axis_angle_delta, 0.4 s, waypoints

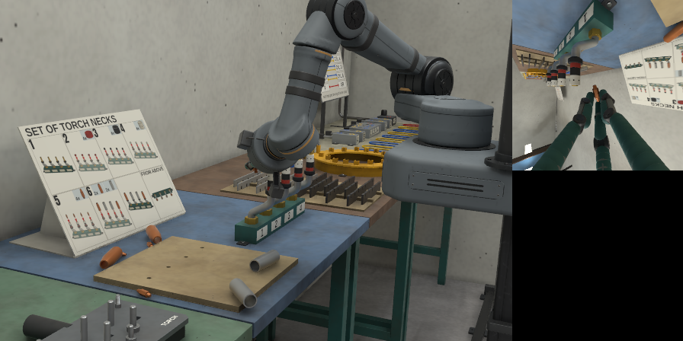R 493 -29 183, 59 -73 -35, 41 64 -65, 14. Base. Camera -125 1324 475, 40 -89 -21, -91 -42 3

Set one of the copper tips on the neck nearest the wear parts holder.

position: -2.3 -1.6 1.1; rotation: -0.29 -0.95 -0.14 16.2; gripper: 0.0
